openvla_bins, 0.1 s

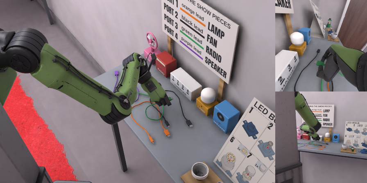R 126 41 1417, 49 50 72, 36 64 -68, 5, tips 18 32 106, 18 60 109, 6 45 63, -10 43 56. Base. Camera 1127, -8 -67 -74

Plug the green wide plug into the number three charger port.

128 128 128 128 128 128 0 128 128 128 128 128 128 128 128 128 128 128 128 128 128 134
